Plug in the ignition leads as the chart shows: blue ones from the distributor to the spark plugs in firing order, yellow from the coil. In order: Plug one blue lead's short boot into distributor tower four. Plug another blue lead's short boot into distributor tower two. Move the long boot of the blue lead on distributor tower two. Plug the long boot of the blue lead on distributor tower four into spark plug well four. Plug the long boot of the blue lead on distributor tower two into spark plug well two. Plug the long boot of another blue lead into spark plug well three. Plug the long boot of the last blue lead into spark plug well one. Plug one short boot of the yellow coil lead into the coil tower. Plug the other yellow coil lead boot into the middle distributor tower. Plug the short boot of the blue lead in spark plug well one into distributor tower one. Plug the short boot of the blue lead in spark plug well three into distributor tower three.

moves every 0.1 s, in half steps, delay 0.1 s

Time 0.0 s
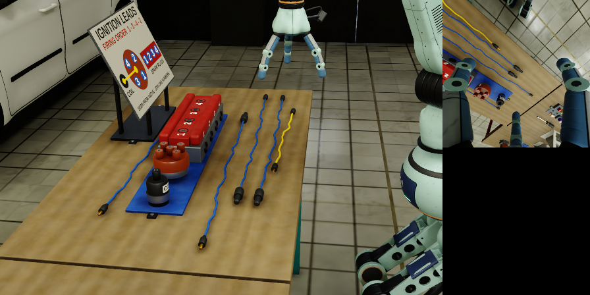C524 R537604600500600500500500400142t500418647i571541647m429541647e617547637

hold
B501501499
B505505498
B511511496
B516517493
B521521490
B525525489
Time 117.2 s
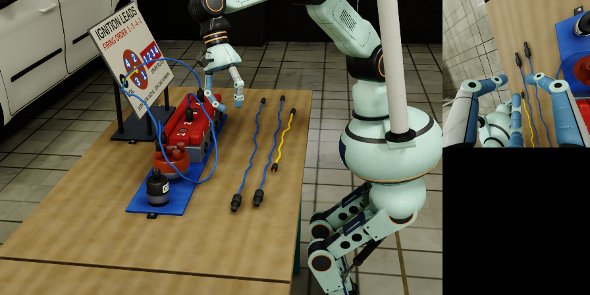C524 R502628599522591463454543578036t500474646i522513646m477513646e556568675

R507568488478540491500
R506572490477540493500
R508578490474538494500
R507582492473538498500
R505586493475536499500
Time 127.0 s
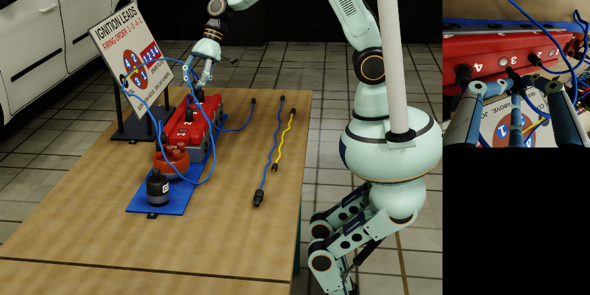C524 R472646699465585461449447432018t500486644i517508646m485508645e571551714

Rt501506497m531494481
Rt501506497
Rt501506497
Rt501506497i465490476
Rt501506498
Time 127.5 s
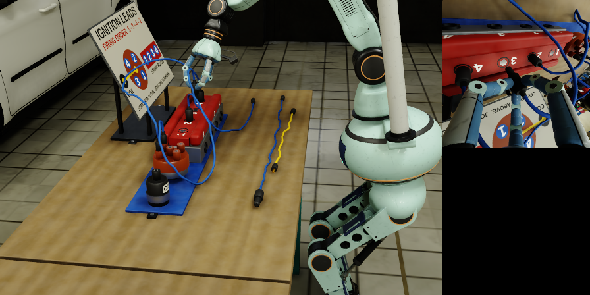C524 R472646698465585461449447432018t500486643i517508646m485508645e570551714

R498508499501500503500t501506498
R497518501t501506498
R497520501500500504500t501506497i465491476
R499516502500500504500t501505498i466492478m529495483
R500508500t501504498m528495484
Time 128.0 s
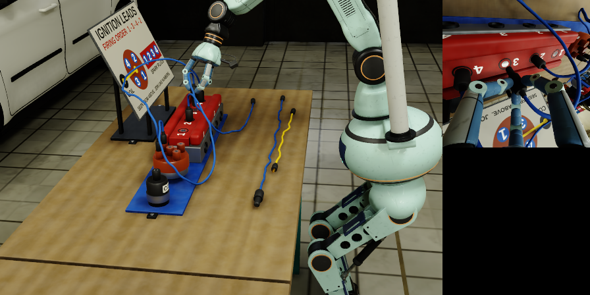C524 R472650699462584461450446432018t500486644i517508646m485508645e569552714

Rt501504498i467492479
Rt501504498m528495484
Rt501504498i468493479
Rt501504498i467492479
Rt501504498i467492478
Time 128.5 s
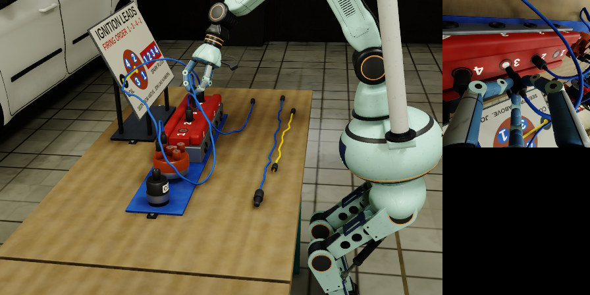C524 R472651698462584461450446432018t500486644i517509646m485508645e569552714

Rt501505498m529494482
Rt501505498i466491477m530493481
R500502500t501505498i465491476m531493481
R502508501t501505498m530494482
R502514501502500501500t501505498
R500514500t501505498
R500512500t501504498
